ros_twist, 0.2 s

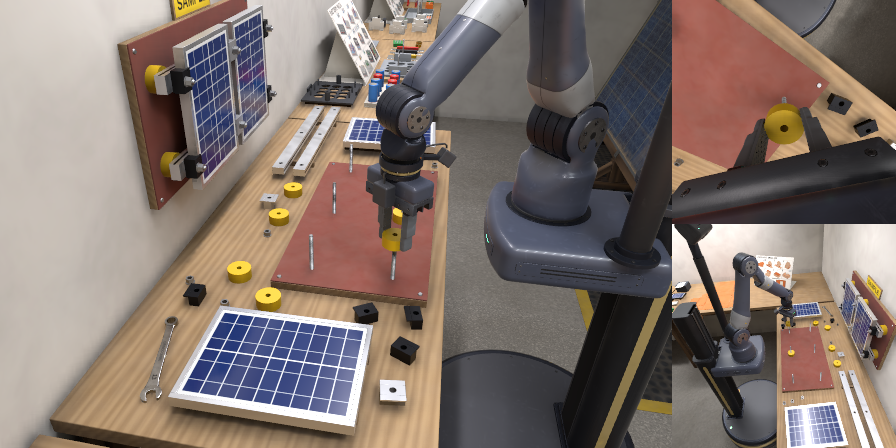R 348 230 107, 0 0 -100, -76 64 0, 41. Base. Camera 300 1013 604, 16 -84 -52, -98 -19 1

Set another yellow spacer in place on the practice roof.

twist: {linear: {x: -0.003, y: -0.001, z: -0.052}, angular: {x: 0.00, y: 0.00, z: 0.00}}
gripper: {position: 0.035}
cmd_vel: {linear: {x: 0.000, y: 0.000}, angular: {z: 0.00}}
